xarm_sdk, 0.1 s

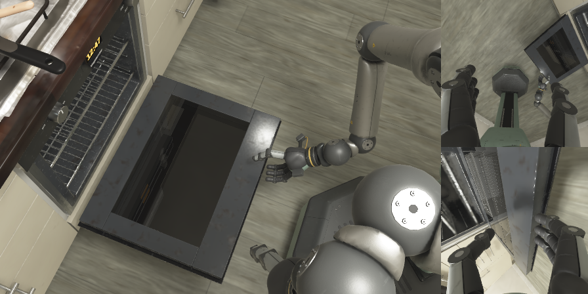R 278 -386 371, 70 -36 -62, -45 45 -77, 71, tips 0 -45 145, 23 43 146, 0 44 147, -23 44 146. L 559 -22 998, 0 0 -100, 0 -100 0, 126, tips 0 76 145, 23 -74 147, 0 -74 147, -23 -74 147. Camera 692 -46 1578, -23 -34 -91, -91 40 8
right.set_servo_cartesian([278.2, -385.6, 370.8, -128.7, 8.8, -123.9])
right.set_gripper_position(478)
right.move_thumb(0.0, -44.9, 144.7)
right.move_index(23.0, 43.3, 146.5)
right.move_middle(0.0, 43.7, 146.7)
right.move_ring(-23.0, 44.1, 146.3)
left.set_servo_cartesian([559.4, -21.9, 998.4, -179.8, 0.1, 0.0])
left.set_gripper_position(850)
left.move_thumb(0.0, 75.7, 144.9)
left.move_index(23.0, -74.1, 146.5)
left.move_middle(0.0, -74.1, 146.5)
left.move_ring(-23.0, -74.1, 146.5)

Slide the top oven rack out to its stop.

right.set_servo_cartesian([305.2, -408.8, 404.0, -127.8, 8.3, -123.9])
right.set_gripper_position(348)
right.move_thumb(0.0, -33.7, 144.7)
right.move_index(23.0, 32.7, 146.5)
right.move_middle(0.0, 33.1, 146.7)
right.move_ring(-23.0, 33.5, 146.3)
left.set_servo_cartesian([559.7, -21.8, 998.5, -179.8, 0.2, 0.0])
